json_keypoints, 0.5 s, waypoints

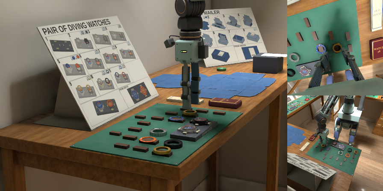R 513 -110 55, -1 0 -100, -9 -100 0, 51. Base. Camera 89 1231 399, 39 -89 -23, -92 -39 -2
{"arm": {"points": [514.3, -109.5, 175.3, 516.1, -74.4, 55.3, 509.8, -145.0, 55.4]}, "base": [0.0, 0.0, 0.000]}

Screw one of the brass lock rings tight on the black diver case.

{"arm": {"points": [520.9, -122.8, 167.3, 523.7, -88.2, 47.1, 517.3, -158.8, 47.5]}, "base": [-0.1, 0.0, 0.000]}
